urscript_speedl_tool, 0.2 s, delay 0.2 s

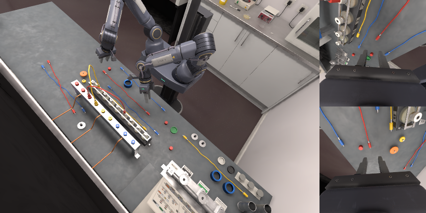R -223 806 824, -25 95 18, -76 -8 -64, 32. L 81 812 554, 24 90 -36, 27 29 92, 32. Base. Camera 956, 16 84 53, 98 -18 0

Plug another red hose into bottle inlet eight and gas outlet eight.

speedl(in_tool([-0.011, -0.005, 0.060, -0.02, -0.66, -0.20]), a=5) # right
rq_move(180) # right
speedl(in_tool([-0.005, -0.003, 0.050, -0.02, -0.50, 0.75]), a=5) # left
rq_move(180) # left
set_base([0.000, 0.000, 0.00])
